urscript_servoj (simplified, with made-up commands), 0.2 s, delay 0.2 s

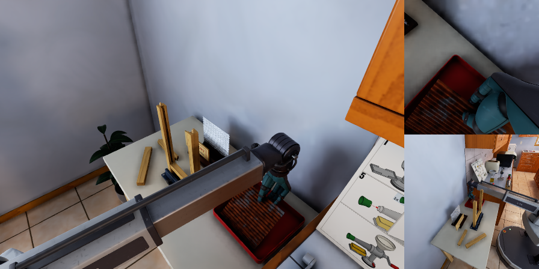R joints 22 95 282 -1 -95 -8, 725 -264 89, -59 14 -80, 77 -20 -60, 4, tips 15 37 122, 21 55 121, 4 56 123, -12 58 119, -27 59 108. Torso joints 444. Base. Camera 229 -440 798, 57 50 -64, 64 -77 -4
servoj([0.3844, 1.6655, 0.282, -0.0099, -1.6649, -0.1362])
rq_move(244)
set_thumb([0.015, 0.037, 0.122])
set_index([0.021, 0.055, 0.121])
set_middle([0.004, 0.056, 0.123])
set_ring([-0.012, 0.058, 0.119])
set_little([-0.027, 0.059, 0.108])
set_torso([0.444])
set_base([0.000, 0.000, 0.0000])

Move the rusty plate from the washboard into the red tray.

servoj([0.3793, 1.6138, 0.299, -0.0118, -1.6044, -0.1296])
rq_move(255)
set_thumb([0.015, 0.046, 0.119])
set_index([0.021, 0.050, 0.120])
set_middle([0.004, 0.054, 0.122])
set_ring([-0.012, 0.057, 0.119])
set_little([-0.028, 0.057, 0.108])
set_base([0.000, 0.000, -0.0005])
